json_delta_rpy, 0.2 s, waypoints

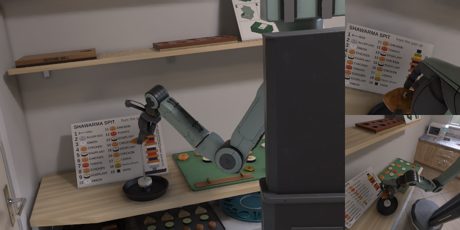R 360 567 1112, -3 36 -93, 100 10 0, 32, tips 21 21 134, 21 92 135, 8 54 77, -13 51 68. Base. Camera -1034 226 1617, 95 13 -28, 11 -99 -9

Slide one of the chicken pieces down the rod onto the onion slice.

{"arm": {"position": {"x": -0.5, "y": -0.8, "z": -42.4}, "grip": 0.15, "thumb": {"thumb_x": 0.1, "thumb_y": 3.1, "thumb_z": -0.3}, "index": {"index_x": 0.8, "index_y": -4.5, "index_z": -0.7}, "middle": {"middle_x": 0.0, "middle_y": -0.5, "middle_z": 0.2}, "ring": {"ring_x": 0.0, "ring_y": 0.0, "ring_z": -0.1}}, "base": {"forward": -0.2, "left": 0.0, "turn_left": 0.0}}
